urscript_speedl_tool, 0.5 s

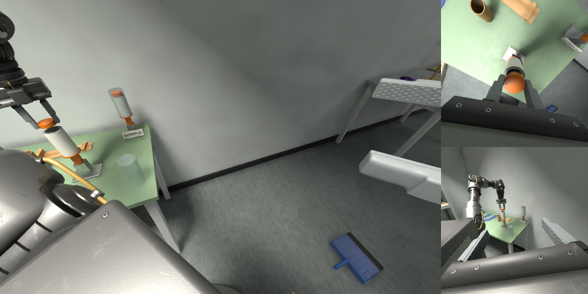R 157 83 130, -82 7 57, 56 -17 81, 110. L -555 281 437, 0 100 0, 75 0 66, 41. Camera 536, 0 66 75, 100 0 0

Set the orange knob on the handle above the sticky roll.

speedl(in_tool([0.000, 0.000, 0.000, 0.00, 0.00, 0.00]), a=5) # right
rq_move(0) # right
speedl(in_tool([0.001, -0.001, 0.024, 0.01, 0.01, 0.03]), a=5) # left
rq_move(175) # left
